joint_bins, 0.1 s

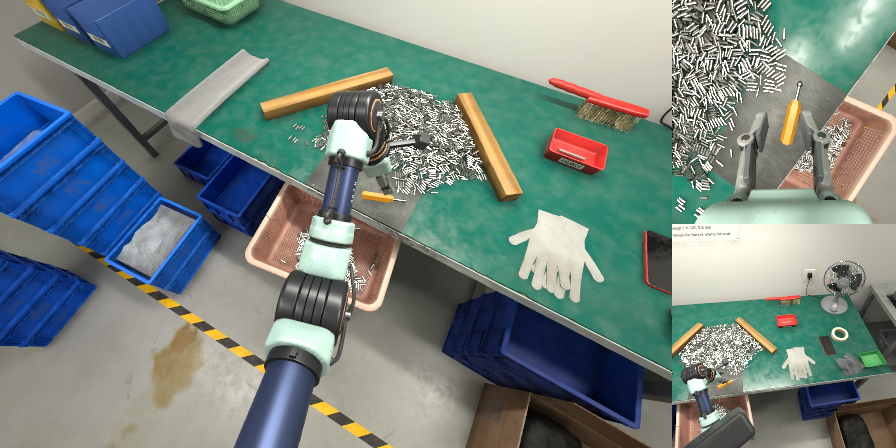R joints -18 52 66 -21 -105 66, 629 118 82, 30 -26 -92, -81 -57 -10, 42. Torso joints 79. Base. Camera 253 32 590, 38 23 -90, 51 -86 0

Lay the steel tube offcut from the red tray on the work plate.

132 132 124 137 129 101 155 128 128 128 128
